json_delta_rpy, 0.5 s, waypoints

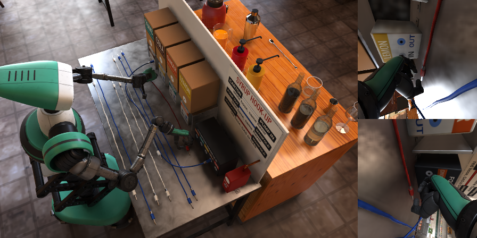R 587 -254 827, -1 -73 -68, 100 -1 -1, 10, tips 17 30 106, 17 65 108, 6 44 74, -10 40 66, -22 39 59. L 588 311 824, 0 73 -68, -100 1 0, 9, tips 17 -29 106, 17 -64 108, 6 -43 74, -10 -40 66, -22 -39 60. Base. Camera 249 -897 2192, 23 51 -83, 91 -42 0

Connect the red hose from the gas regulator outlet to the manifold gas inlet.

{"right": {"position": {"x": 6.2, "y": 1.0, "z": -12.5}, "rotation": {"roll": -0.3, "pitch": 7.7, "yaw": -9.4}, "grip": 0.11, "thumb": {"thumb_x": 0.0, "thumb_y": -0.3, "thumb_z": 0.7}, "index": {"index_x": -0.3, "index_y": 0.0, "index_z": 0.0}, "middle": {"middle_x": 0.0, "middle_y": 0.0, "middle_z": 0.1}, "ring": {"ring_x": 0.0, "ring_y": 0.5, "ring_z": -0.1}, "little": {"little_x": 0.2, "little_y": 0.0, "little_z": 0.1}}, "left": {"position": {"x": 7.0, "y": -2.4, "z": -11.4}, "rotation": {"roll": -0.2, "pitch": 7.7, "yaw": 9.4}, "thumb": {"thumb_x": 0.0, "thumb_y": 0.3, "thumb_z": 0.6}, "index": {"index_x": -0.3, "index_y": 0.0, "index_z": 0.0}, "middle": {"middle_x": 0.0, "middle_y": 0.0, "middle_z": 0.1}, "ring": {"ring_x": 0.1, "ring_y": -0.1, "ring_z": -0.7}, "little": {"little_x": 0.2, "little_y": 0.0, "little_z": 0.0}}, "base": {"forward": -0.1, "left": 0.0, "turn_left": 0.0}}
